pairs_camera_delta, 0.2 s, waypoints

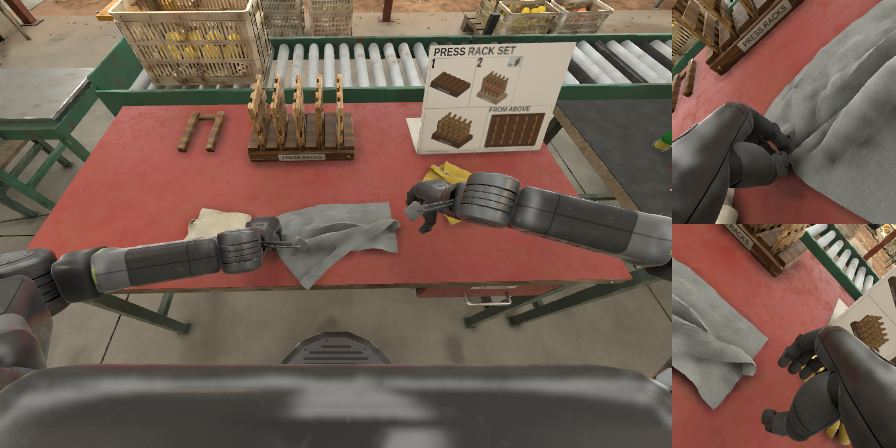R 190 -16 601, 0 53 85, -19 -83 52, 51, tips 15 14 124, 21 80 125, 4 80 125, -12 80 122, -27 81 109. L -155 57 669, 0 52 85, 4 85 -52, 0, tips 14 -54 121, 23 -56 126, 4 -44 123, -13 -47 121, -28 -49 109. Base. Head 0 57. Camera 1415, 0 -53 -85

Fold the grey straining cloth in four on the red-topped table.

R: position x=+0 y=+0 z=+0 grip=+1 thumb thumb_x=+0 thumb_y=-1 thumb_z=+0 index index_x=+0 index_y=+0 index_z=+0 middle middle_x=+0 middle_y=+0 middle_z=+0 ring ring_x=+0 ring_y=+0 ring_z=+0 little little_x=+0 little_y=+0 little_z=+0 | L: rotation rx=+0.0 ry=+0.0 rz=-0.1 thumb thumb_x=+6 thumb_y=-22 thumb_z=-16 index index_x=-4 index_y=+19 index_z=-10 middle middle_x=+1 middle_y=+3 middle_z=-3 ring ring_x=-1 ring_y=-5 ring_z=+0 little little_x=-1 little_y=-3 little_z=+0 | base forward=+0 left=+0 turn_left=+0.0 | head pan=+0.1 tilt=+0.0
